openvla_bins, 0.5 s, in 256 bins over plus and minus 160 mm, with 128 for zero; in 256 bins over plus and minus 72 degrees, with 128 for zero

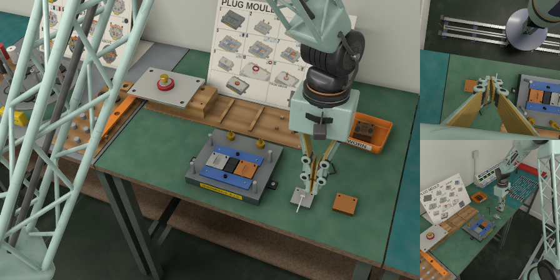R 238 98 969, 5 78 62, -90 -23 36, 2. Base. Camera 1672, -9 -69 -72

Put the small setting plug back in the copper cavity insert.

43 106 162 125 127 128 0 128 128 128
